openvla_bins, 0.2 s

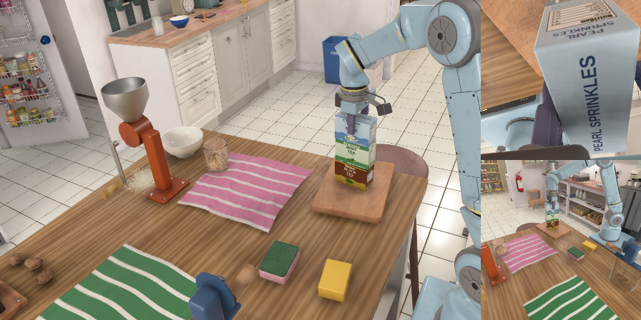R 285 -80 1018, 11 84 54, 67 -46 58, 54. Camera 1624, -11 -84 -53

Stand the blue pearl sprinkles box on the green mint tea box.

127 122 123 128 128 128 192
